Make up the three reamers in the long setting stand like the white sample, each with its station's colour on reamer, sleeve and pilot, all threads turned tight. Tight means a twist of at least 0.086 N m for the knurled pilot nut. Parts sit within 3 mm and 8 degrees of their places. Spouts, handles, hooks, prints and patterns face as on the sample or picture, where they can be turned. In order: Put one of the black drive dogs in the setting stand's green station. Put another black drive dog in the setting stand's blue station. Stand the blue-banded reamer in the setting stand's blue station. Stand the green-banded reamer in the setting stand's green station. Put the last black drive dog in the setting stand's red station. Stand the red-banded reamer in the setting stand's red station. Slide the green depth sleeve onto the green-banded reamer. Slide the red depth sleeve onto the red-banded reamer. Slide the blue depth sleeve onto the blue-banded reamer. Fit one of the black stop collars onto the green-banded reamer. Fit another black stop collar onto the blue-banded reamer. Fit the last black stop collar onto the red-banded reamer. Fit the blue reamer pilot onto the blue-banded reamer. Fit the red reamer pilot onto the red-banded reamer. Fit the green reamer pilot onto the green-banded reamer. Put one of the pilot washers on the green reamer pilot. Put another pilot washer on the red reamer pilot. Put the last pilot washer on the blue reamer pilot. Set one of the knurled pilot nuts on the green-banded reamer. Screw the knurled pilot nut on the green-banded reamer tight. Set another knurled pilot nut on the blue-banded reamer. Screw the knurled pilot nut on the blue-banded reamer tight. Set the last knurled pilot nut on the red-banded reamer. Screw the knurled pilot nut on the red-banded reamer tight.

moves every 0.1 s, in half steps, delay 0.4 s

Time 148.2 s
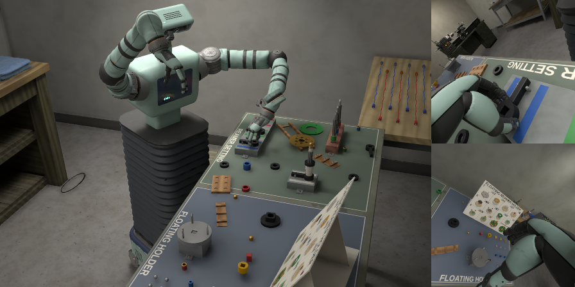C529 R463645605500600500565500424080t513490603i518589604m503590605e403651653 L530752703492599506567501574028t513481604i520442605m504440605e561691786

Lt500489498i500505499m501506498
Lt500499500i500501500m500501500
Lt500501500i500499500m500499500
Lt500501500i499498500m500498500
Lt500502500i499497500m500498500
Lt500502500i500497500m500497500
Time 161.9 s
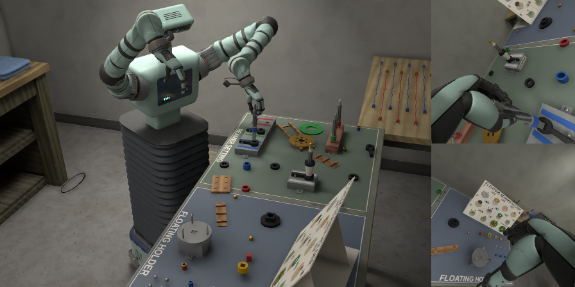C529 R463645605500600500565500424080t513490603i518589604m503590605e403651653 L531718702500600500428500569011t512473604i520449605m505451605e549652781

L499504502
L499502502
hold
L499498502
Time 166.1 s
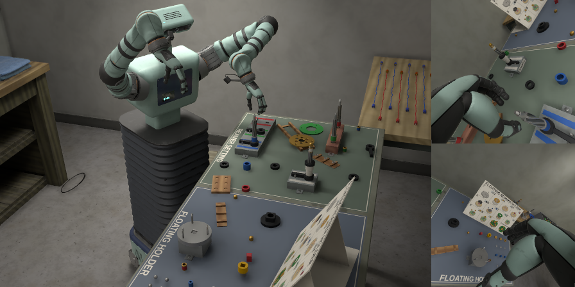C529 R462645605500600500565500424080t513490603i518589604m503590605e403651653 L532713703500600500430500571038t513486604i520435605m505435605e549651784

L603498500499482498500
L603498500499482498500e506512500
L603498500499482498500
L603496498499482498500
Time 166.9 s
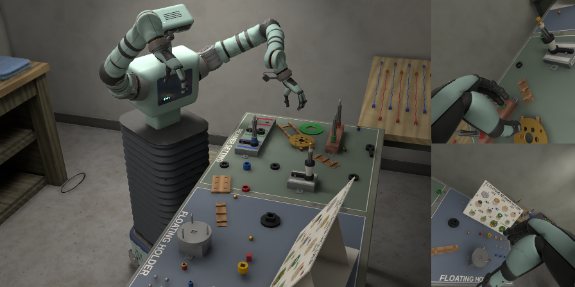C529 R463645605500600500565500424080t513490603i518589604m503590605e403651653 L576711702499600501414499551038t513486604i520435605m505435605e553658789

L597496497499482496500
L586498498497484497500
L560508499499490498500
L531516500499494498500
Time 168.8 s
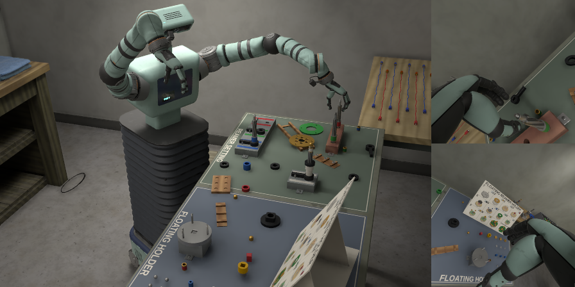C529 R463645605500600500565500424080t513490603i518589604m503590605e403651653 L613714701500600500405500530038t513486604i520435605m505435605e555668774

L497528505
L497530503
L497532503
L499532502e501512489
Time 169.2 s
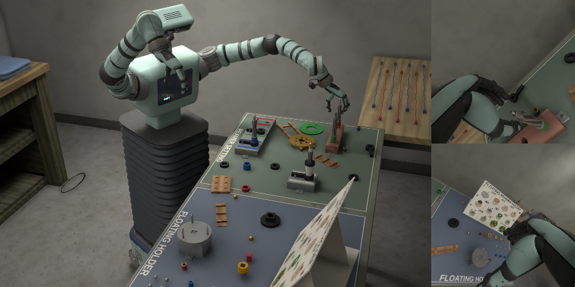C529 R463645605500600500565500424080t513490603i518589604m503590605e403651653 L613718701500600500405500530038t513486604i520435605m505435605e555670775

L499530502
L498522501
L496512501
L497504503
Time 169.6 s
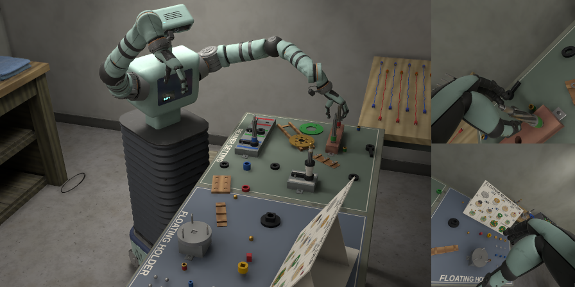C529 R463645605500600500565500424080t513490603i518589604m503590605e403651653 L613726701500600500405500530038t513486604i520435605m505435605e556672775

hold
hold
Lt500496500i500502500m500503500
Lt500494500i500504500m500505500
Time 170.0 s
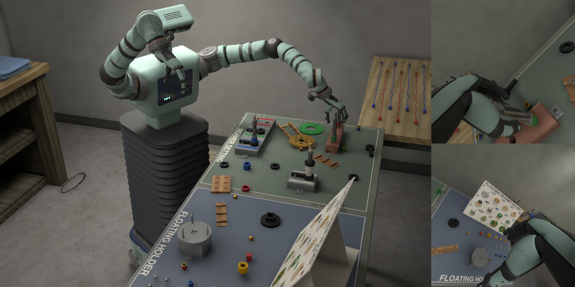C529 R463645605500600500565500424080t513490603i518589604m503590605e403651653 L613730701500600500405500530038t513486604i520435605m505435605e556673775

Lm500505500
Lt500495500i500504500m500505500
Lt500496500i500504501m500505500
Lt500496500i500504501m500505500
Lt500496500i500505500m500505500
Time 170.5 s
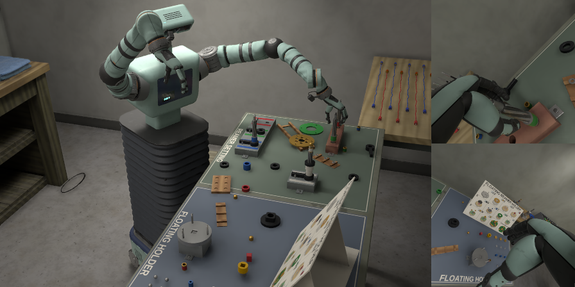C529 R463645605500600500565500424080t513490603i518589604m503590605e403651653 L613730701500600500405500530030t513481605i520438605m505439605e556673775

Lt500496500i500507500m500505500
Lt500496500i500507500m500505500
Lt500496500i500506500m500506500
Lt499500500i500505500m500506500
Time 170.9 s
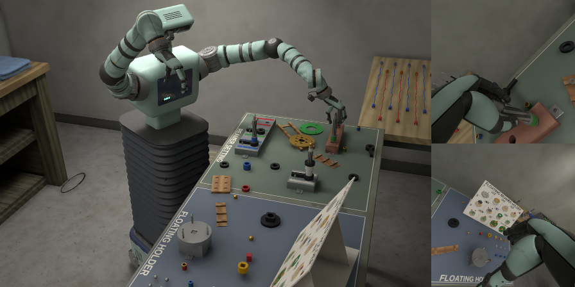C529 R463645605500600500565500424080t513490603i518589604m503590605e403651653 L613730701500600500405500530020t513477605i520443606m505445606e556673775

Lt500496499i499503499m500502499
Lt501489497i499505498m500503498
Lt502482494i499506497m500504496
Lm500506496
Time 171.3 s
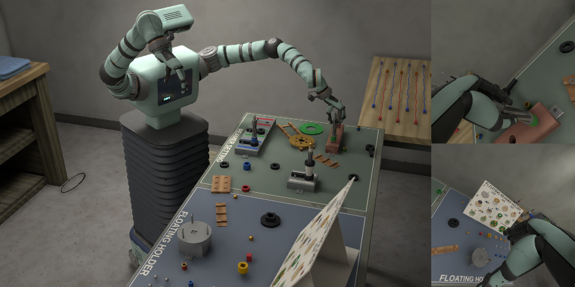C529 R463645605500600500565500424080t513490603i518589604m503590605e403651653 L613730701500600500405500530013t513475605i520449606m505450606e556673775

Lt501484495i498508498m500507497
Li498509497
Lm499508497
hold
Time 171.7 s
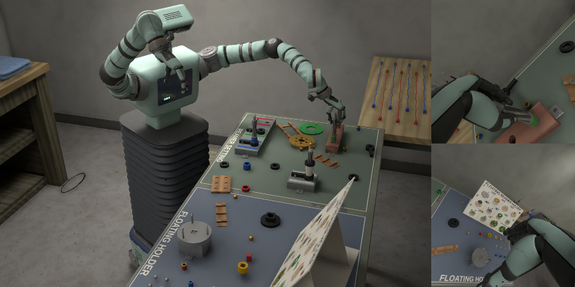C529 R463645605500600500565500424080t513490603i518589604m503590605e403651653 L613730701500600500405500530011t513473604i521449605m505450605e556673775

L499494502
L499480502
L498462501
L496444501
L495434503
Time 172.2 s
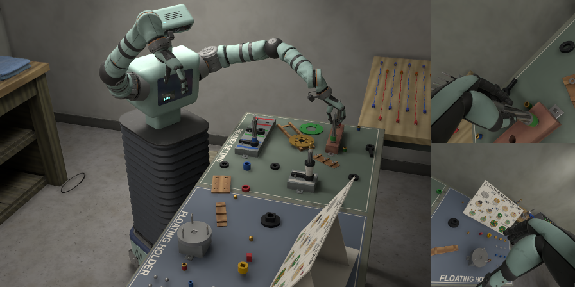C529 R463645605500600500565500424080t513490603i518589604m503590605e403651653 L613730701500600500405500530011t513473604i520450606m505450605e556673775

L489450505
L478472504
L462484506
L446486508
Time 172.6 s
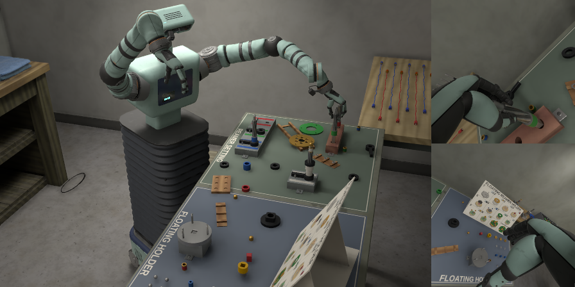C529 R463645605500600500565500424080t513490603i518589604m503590605e403651653 L613720701500600500405500530011t513473604i520450605m505450605e556670775

L424486510
L406484512e491464527
L394480513
L388480515
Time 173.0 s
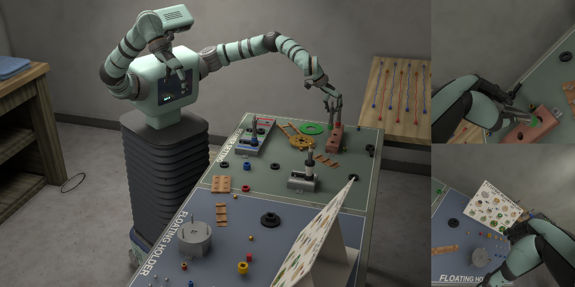C529 R463645605500600500565500424080t513490603i518589604m503590605e403651653 L606716702500600500405500530011t513473604i520450605m505450605e555666780

L386482515
L388482513502498501500
L395482511
L406484512
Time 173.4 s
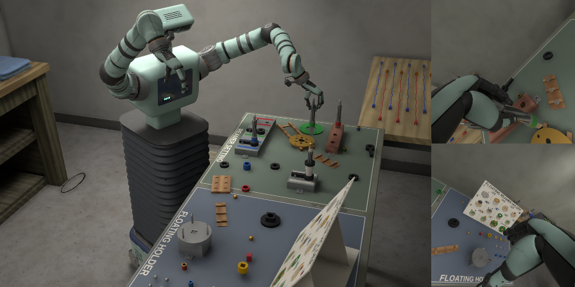C529 R463645605500600500565500424080t513490603i518589604m503590605e403651653 L584713704501600499405501530011t513473604i520450605m505450605e553658786

L423486512501500502500
L442488509
L464492505
L480494503
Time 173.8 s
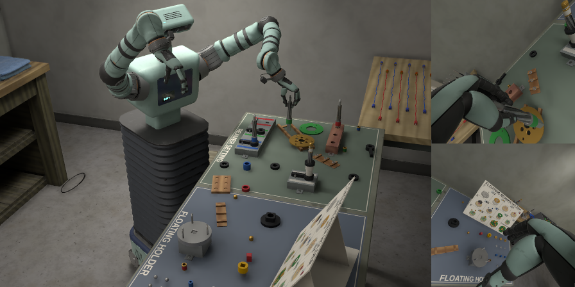C529 R463645605500600500565500424080t513490603i518589604m503590605e403651653 L562711707501600500404501529011t513473604i520450605m505450605e549651787

L490494503
hold
hold
hold
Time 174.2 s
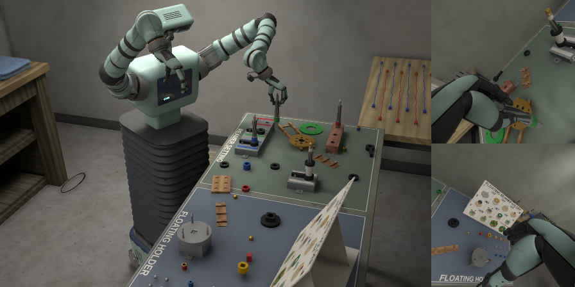C529 R463645605500600500565500424080t513490603i518589604m503590605e403651653 L553709708500600500404500529011t513473604i521450605m505450605e548648786

B496501500
B484503499
B469506498
B458509498
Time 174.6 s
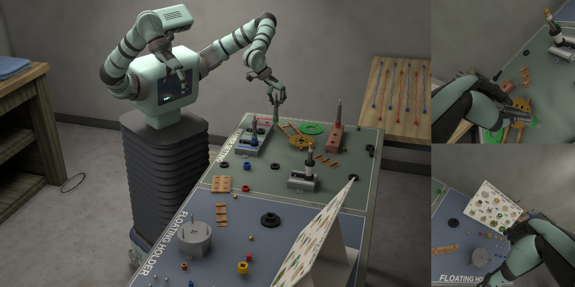C529 R463645605500600500565500424080t513490603i518589604m503590605e403651653 L553709708500600500404500529011t513473604i521450605m505450605e548648786

B454510497
B459509497
B471506498
hold
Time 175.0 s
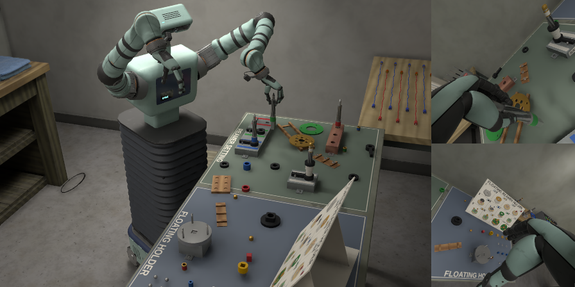C529 R457646613500600501565501424080t513490603i518589604m503590605e395650663 L547710716500600501405500530011t513473604i521450605m505450605e542648797

hold
hold
hold
hold
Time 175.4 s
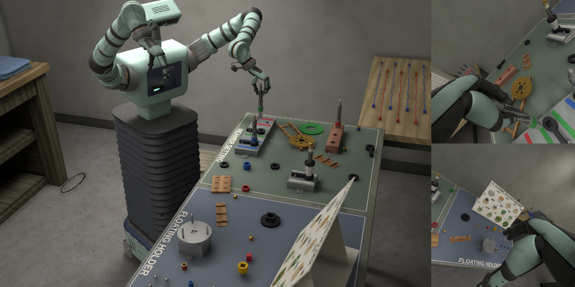C529 R447643630500600499565499424080t513490603i518589604m503590605e390651675 L539708731501600499405501530011t513473604i521450605m505450605e536648807

hold
hold
hold
hold
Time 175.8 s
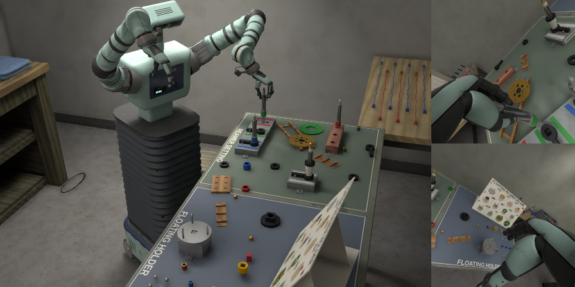C529 R450646623499600501565501424080t513490603i518589604m503590605e390651675 L541710726500600501405499530011t513473604i521450605m505450605e536648806

hold
L499500502
L496502507
L495508505
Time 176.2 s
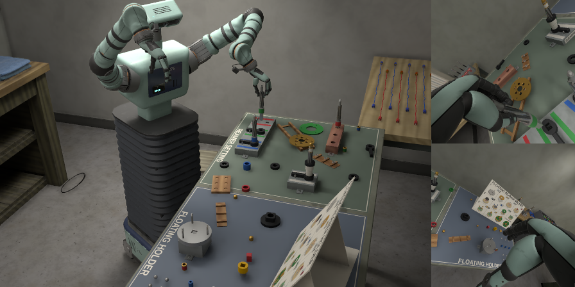C529 R449645626500600500565500424080t513490603i518589604m503590605e390651675 L540709728500600500405500530011t513473604i521450605m505450605e536648806

L499516502
L502522499
L502522499
L500514500
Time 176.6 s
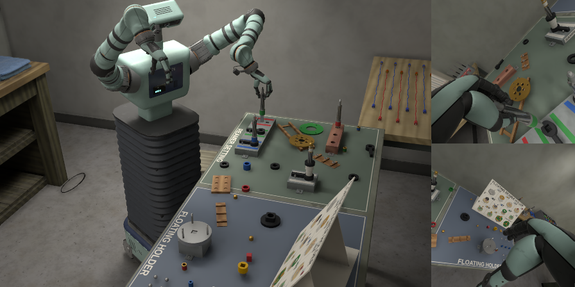C529 R449645626500600500565500424080t513490603i518589604m503590605e390651675 L540711728500600500405500530011t513473604i521450605m505450605e536649806

L499506502t502484494m500507497
hold
hold
hold
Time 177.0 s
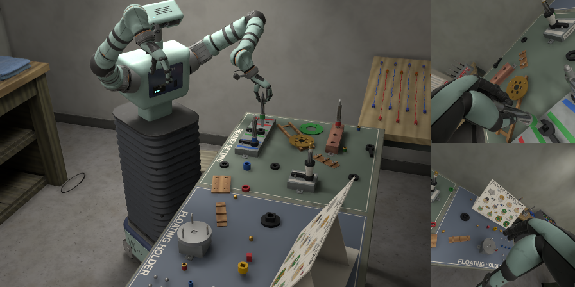C529 R449645626500600500565500424080t513490603i518589604m503590605e390651675 L541716727500600500405500530011t513473604i521450605m505450605e537651805

hold
L499498502
L499500502
L497500503
